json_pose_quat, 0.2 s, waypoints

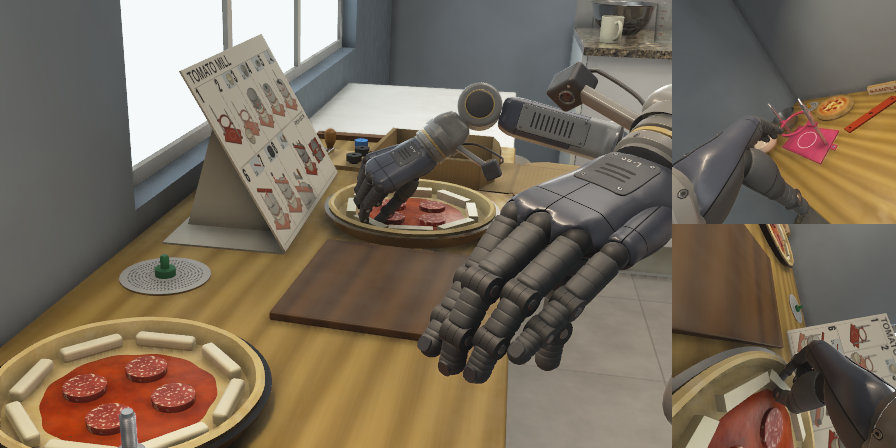R 652 -225 886, 42 -17 -89, 59 80 12, 3, tips 15 34 125, 16 61 125, 6 44 72, -10 40 64, -21 39 58. L 354 485 1085, 28 29 -91, -44 -81 -39, 96, tips 15 12 123, 21 -106 124, 4 -106 125, -13 -107 122, -28 -104 102. Base. Camera 304 924 1322, 31 -88 -35, -94 -34 2
{"right": {"position": [0.652, -0.225, 0.886], "rotation": [0.230, 0.315, 0.921, -0.013], "gripper": 0.003, "thumb": [0.015, 0.034, 0.125], "index": [0.016, 0.061, 0.125], "middle": [0.006, 0.044, 0.072], "ring": [-0.010, 0.040, 0.064], "little": [-0.021, 0.039, 0.058]}, "left": {"position": [0.354, 0.485, 1.085], "rotation": [0.180, -0.945, 0.251, -0.103], "gripper": 0.096, "thumb": [0.015, 0.012, 0.123], "index": [0.021, -0.106, 0.124], "middle": [0.004, -0.106, 0.125], "ring": [-0.013, -0.107, 0.122], "little": [-0.028, -0.104, 0.102]}, "base": [0.000, 0.000, 0.000]}

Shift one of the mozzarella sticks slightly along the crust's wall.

{"right": {"position": [0.655, -0.227, 0.888], "rotation": [0.230, 0.319, 0.919, -0.013], "gripper": 0.001, "thumb": [0.015, 0.037, 0.124], "index": [0.016, 0.058, 0.125], "ring": [-0.010, 0.040, 0.063], "little": [-0.021, 0.039, 0.059]}, "left": {"position": [0.355, 0.485, 1.085], "rotation": [0.180, -0.946, 0.247, -0.104]}, "base": [-0.001, -0.001, 0.000]}
